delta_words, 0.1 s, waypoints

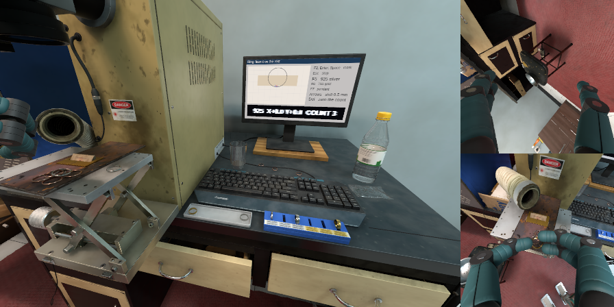R -246 70 186, 3 65 76, 99 -12 6, 10, tips 0 -16 130, 12 9 129, -12 14 131. L -258 442 -285, -40 57 72, -26 68 -68, 126, tips 0 75 145, 12 -74 147, -12 -74 147. Base. Head -34 23. Camera 1055, 0 39 92, 100 0 0

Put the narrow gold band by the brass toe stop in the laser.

R left 1 down 22 away 44 tipaway 3 cw 4 tipright 4 close 10t500503498i500500500m500494497 L away 1 tipaway 0 B500500500 E500497
